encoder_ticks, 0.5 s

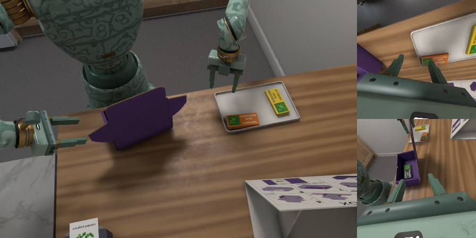R joints 109 50 -90 80 -61 82 -95, 594 -169 197, -4 82 -57, 100 6 1, 60. L joints 128 58 -117 102 -105 80 -22, 570 305 108, 20 -11 -97, 65 76 5, 65. Torso joints 193. Base. Camera 1046 -54 876, -47 19 -86, 40 92 -2
3285,2611,1020,2958,1356,2979,964,60,3508,2709,722,3214,848,2960,1797,65,193,0,0,2048

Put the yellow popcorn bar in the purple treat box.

3284,2611,1020,2957,1356,2979,963,60,3444,2761,744,3034,871,2899,1788,68,193,0,0,2048
